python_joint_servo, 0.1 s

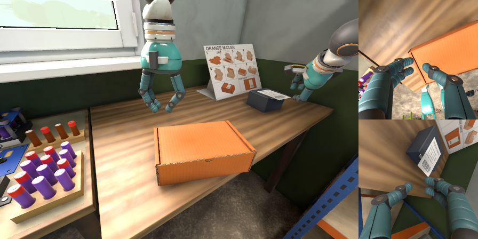R joints 78 67 -80 77 46 -47 75, 682 -434 133, 63 -27 -73, 67 -28 68, 25, tips 0 -21 145, 12 21 146, -12 21 146. L joints 92 34 -72 82 81 -88 140, 520 42 153, 3 3 -100, -28 -96 -4, 17, tips 0 17 144, 12 -17 146, -12 -17 146. Torso joints 458. Base. Head 0 31. Camera 197 0 307, 86 0 -51, 0 -100 0
right.servo_j([1.363, 1.172, -1.400, 1.340, 0.806, -0.824, 1.303])
right.gripper.move(0.025)
right.move_thumb(0.000, -0.021, 0.145)
right.move_index(0.012, 0.021, 0.146)
right.move_middle(-0.012, 0.021, 0.146)
left.servo_j([1.605, 0.596, -1.262, 1.427, 1.409, -1.530, 2.442])
left.gripper.move(0.017)
left.move_thumb(0.000, 0.017, 0.144)
left.move_index(0.012, -0.017, 0.146)
left.move_middle(-0.012, -0.017, 0.146)
torso.move(0.458)
base.move(0.000, 0.000, 0.000)
head.move(-0.002, 0.541)

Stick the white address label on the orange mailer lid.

right.servo_j([1.308, 1.096, -1.389, 1.222, 0.648, -0.741, 1.387])
right.gripper.move(0.028)
right.move_thumb(0.000, -0.023, 0.146)
right.move_index(0.012, 0.022, 0.146)
right.move_middle(-0.012, 0.022, 0.146)
left.servo_j([1.604, 0.597, -1.262, 1.428, 1.408, -1.528, 2.441])
left.gripper.move(0.020)
left.move_thumb(0.000, 0.020, 0.145)
left.move_index(0.012, -0.017, 0.147)
left.move_middle(-0.012, -0.018, 0.147)
head.move(-0.003, 0.541)
